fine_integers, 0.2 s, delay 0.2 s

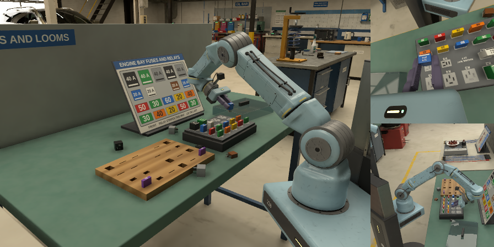R 205 -442 106, -51 68 -52, 80 60 1, 22. Base. Camera 576 676 429, -16 -93 -33, -99 17 0
20524,-44172,10600,-9656,-19439,-5495,2183,0,0,0

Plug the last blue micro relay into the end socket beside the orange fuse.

20007,-45002,7630,-8770,-19388,-5120,1214,-9,-22,0
